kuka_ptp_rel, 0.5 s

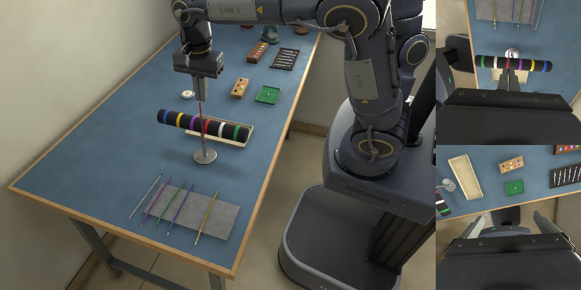R joints -42 23 -16 75 -12 92 28, 437 -77 357, 0 0 -100, 0 -100 0, 110. L joints 6 19 5 82 -22 79 -79, 479 303 264, 0 0 -100, 99 14 0, 3. Torso joints 456. Camera 110 818 709, 38 -60 -70, -87 -50 -5

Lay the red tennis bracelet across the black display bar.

L: PTP_REL {A1 -3.78, A2 1.66, A3 0.48, A4 1.41, A5 -2.34, A6 -0.88, A7 5.50}
L: GRIP(0.0)
